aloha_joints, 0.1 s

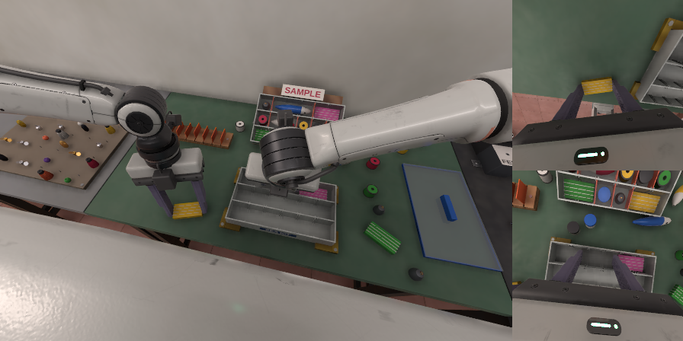R joints 95 8 -110 113 -114 78 -69, 402 12 32, 38 -1 -93, 0 -100 1, 73. L joints 100 58 -119 128 94 -71 85, 292 222 16, -20 -7 -98, 33 -94 0, 70. Torso joints 327. Base. Camera 139 15 483, 54 12 -84, 22 -98 0
[1.746, 1.019, -2.082, 2.231, 1.639, -1.244, 1.478, 0.54, 1.663, 0.137, -1.915, 1.978, -1.997, 1.357, -1.202, 0.57, 0.327, 0.000, 0.000, 0.000]

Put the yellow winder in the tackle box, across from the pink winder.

[1.746, 1.019, -2.082, 2.231, 1.639, -1.244, 1.477, 0.53, 1.649, 0.137, -1.930, 1.976, -2.020, 1.345, -1.196, 0.57, 0.327, 0.000, 0.000, 0.000]
